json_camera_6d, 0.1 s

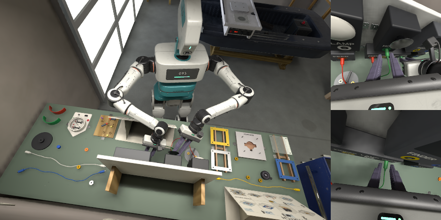R -113 291 1008, -35 75 56, -93 -26 -24, 25. L 63 240 916, -50 80 32, -84 -37 -39, 25. Base. Camera 1112, 6 -53 -85
{"right": {"position": [-0.113, 0.291, 1.008], "rotation": [0.032, 0.609, -0.792, -0.934, -0.263, -0.240], "gripper": 0.025}, "left": {"position": [0.063, 0.240, 0.916], "rotation": [0.191, 0.465, -0.864, -0.842, -0.374, -0.388], "gripper": 0.025}, "base": [0.000, 0.000, 0.000]}

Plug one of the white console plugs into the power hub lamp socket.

{"right": {"position": [-0.110, 0.274, 0.991], "rotation": [0.055, 0.583, -0.811, -0.947, -0.226, -0.227], "gripper": 0.025}, "left": {"position": [0.085, 0.209, 0.909], "rotation": [0.148, 0.477, -0.866, -0.860, -0.370, -0.350], "gripper": 0.025}, "base": [0.000, 0.000, 0.000]}
